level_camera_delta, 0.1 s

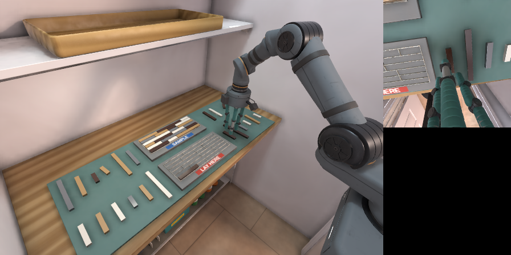R 209 545 714, -1 100 -3, 20 4 98, 38. Camera 612, 2 61 79, 100 -4 0

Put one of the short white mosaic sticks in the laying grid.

R531500535501518500500
